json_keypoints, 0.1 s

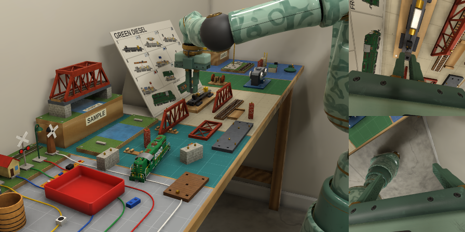R 296 -415 292, 0 0 -100, 0 -100 0, 110. L 531 211 72, 1 -2 -100, -97 -25 0, 12. Base. Camera -207 1180 421, 61 -72 -34, -76 -65 0
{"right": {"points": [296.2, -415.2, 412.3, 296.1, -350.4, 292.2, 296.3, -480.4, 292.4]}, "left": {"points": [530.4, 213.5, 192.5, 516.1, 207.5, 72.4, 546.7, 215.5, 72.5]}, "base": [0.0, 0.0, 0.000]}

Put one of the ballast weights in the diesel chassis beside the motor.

{"right": {"points": [296.0, -415.2, 412.2, 296.0, -350.4, 292.1, 296.2, -480.4, 292.4]}, "left": {"points": [530.3, 214.2, 188.0, 521.5, 209.6, 68.0, 540.8, 214.7, 68.1]}}
